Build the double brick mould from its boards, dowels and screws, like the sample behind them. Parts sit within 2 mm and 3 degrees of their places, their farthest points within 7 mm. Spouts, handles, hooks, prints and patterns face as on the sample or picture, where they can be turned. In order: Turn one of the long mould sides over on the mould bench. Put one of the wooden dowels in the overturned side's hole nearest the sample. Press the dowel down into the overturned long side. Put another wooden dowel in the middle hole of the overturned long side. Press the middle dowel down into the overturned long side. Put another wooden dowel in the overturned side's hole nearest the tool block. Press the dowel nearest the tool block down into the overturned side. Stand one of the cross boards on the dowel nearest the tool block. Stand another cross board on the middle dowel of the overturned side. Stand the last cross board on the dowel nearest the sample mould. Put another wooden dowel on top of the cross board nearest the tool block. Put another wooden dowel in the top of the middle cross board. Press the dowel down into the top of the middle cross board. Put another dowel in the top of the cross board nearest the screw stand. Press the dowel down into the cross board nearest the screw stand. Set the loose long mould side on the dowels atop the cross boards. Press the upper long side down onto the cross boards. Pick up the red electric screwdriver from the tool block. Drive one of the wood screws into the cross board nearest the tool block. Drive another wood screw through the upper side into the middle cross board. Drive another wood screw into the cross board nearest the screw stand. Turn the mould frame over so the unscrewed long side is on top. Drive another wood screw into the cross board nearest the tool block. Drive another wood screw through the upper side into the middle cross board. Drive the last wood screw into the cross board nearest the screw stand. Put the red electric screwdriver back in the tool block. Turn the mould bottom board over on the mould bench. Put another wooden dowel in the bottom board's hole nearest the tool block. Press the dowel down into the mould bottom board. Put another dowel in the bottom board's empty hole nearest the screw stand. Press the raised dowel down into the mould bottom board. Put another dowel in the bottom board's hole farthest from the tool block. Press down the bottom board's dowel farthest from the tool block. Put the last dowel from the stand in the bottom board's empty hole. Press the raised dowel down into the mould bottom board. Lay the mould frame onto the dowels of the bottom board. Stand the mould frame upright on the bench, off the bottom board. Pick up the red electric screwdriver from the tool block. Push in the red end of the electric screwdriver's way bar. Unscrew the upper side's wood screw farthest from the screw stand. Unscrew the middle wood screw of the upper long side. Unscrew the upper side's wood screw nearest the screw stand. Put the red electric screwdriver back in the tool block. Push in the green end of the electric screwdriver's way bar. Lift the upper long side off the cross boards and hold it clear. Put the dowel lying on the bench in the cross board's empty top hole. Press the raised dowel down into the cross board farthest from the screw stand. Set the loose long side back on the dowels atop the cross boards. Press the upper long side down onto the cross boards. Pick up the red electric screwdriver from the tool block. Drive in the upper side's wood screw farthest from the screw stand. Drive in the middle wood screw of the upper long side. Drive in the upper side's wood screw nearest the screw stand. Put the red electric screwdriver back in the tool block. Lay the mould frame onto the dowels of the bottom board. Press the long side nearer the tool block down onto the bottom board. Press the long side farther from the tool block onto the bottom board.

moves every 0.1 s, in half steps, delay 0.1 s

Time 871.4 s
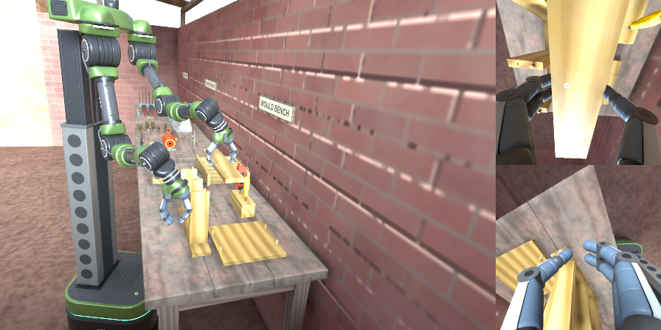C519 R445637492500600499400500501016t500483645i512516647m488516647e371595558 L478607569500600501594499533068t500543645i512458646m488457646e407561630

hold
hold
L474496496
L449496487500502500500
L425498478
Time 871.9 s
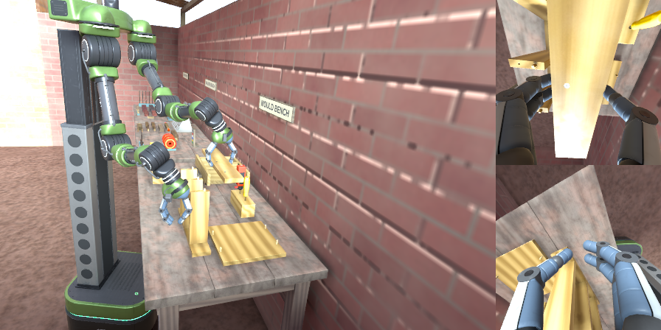C519 R445637492500600499400500501016t500483645i512516647m488516647e371595558 L476607568500600501594499533068t500543645i512458646m488457646e407561630

L414496475
L408496473
L410498473
L419506477
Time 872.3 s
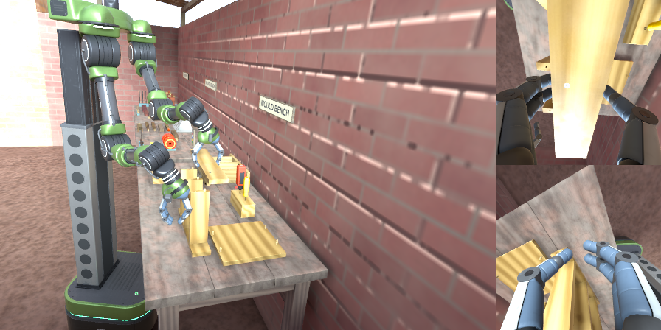C519 R445637492500600499400500501016t500483645i512516647m488516647e371595558 L460607563501600501595499532068t500543645i512458646m488457646e397567629

L433516480
L455526489
L478530495
L492522500
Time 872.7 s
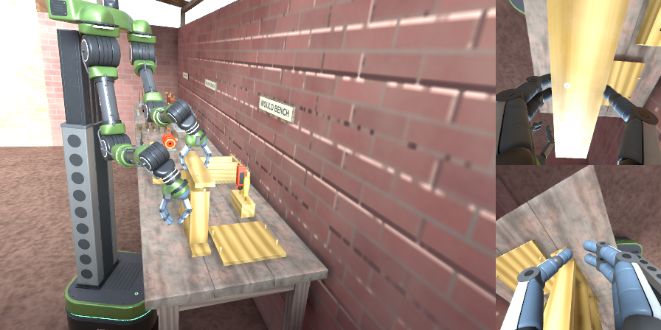C519 R445637492500600499400500501016t500483645i512516647m488516647e372595558 L452611560500600501595499532068t500543645i512458646m488457646e393569629

L496510502498500500500
hold
L498496504
hold
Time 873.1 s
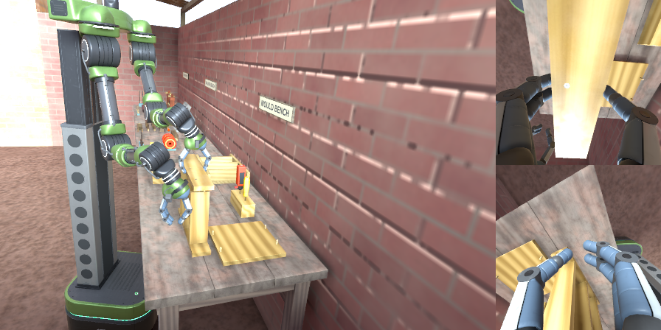C519 R445637492500600499400500501016t500483645i512516647m488516647e372595558 L451614560500600500595500532068t500543645i512458646m488457646e392570629

hold
hold
hold
L498494504
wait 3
L496498502
L496502500502500500500
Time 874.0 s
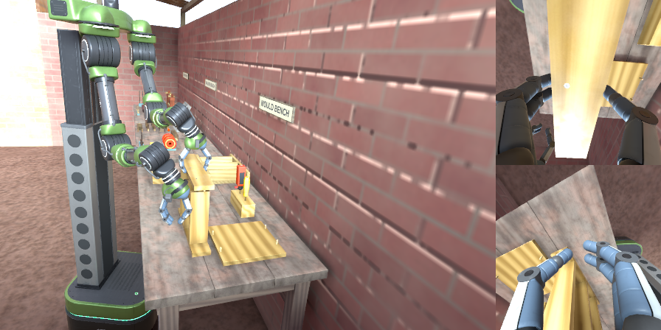C519 R445637492500600499400500501016t500483645i512516647m488516647e372595558 L451613560500600500595500532068t500543645i512458646m488457646e392570629

L496504500
L498504500
hold
hold
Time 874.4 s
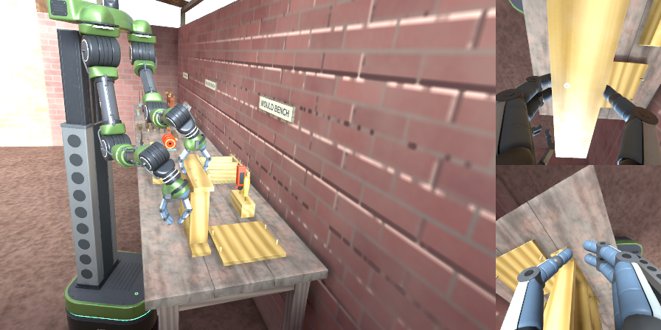C519 R445637492500600499400500501016t500483645i512516647m488516647e372595558 L451615560500600501595499532068t500543645i512458646m488457646e393570629

hold
L496500504
L496506504498500502500
L498508502
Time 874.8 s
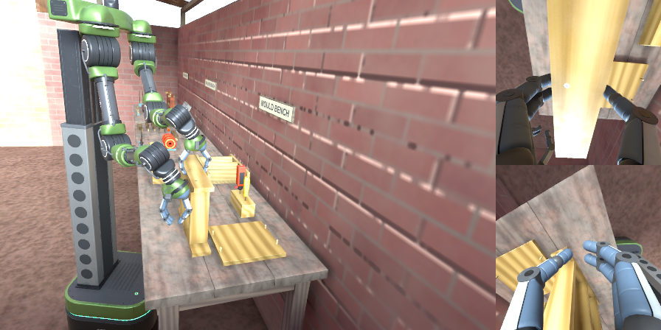C519 R445637492500600499400500501016t500483645i512516647m488516647e372595558 L451615560500600501595499532068t500543645i512458646m488457646e392570629

L498508502
L498506502500500500500
L498506502
L498506502
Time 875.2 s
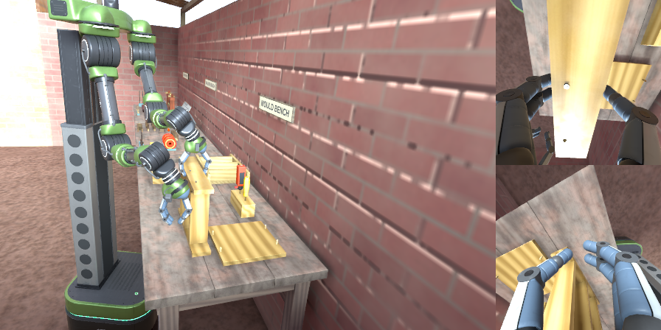C519 R445637492500600499400500501016t500483645i512516647m488516647e372595558 L451617560499600500595501532068t500543645i512458646m488457646e393570629

L496504502
L496502502
hold
hold
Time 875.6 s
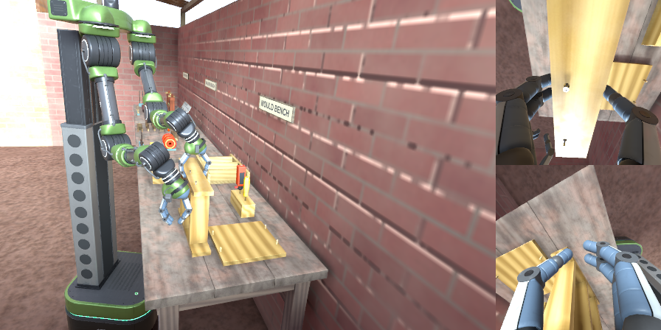C519 R445637492500600499400500501016t500483645i512516647m488516647e372595558 L451619560499600501595500532068t500543645i512458646m488458646e392570629

hold
hold
hold
hold
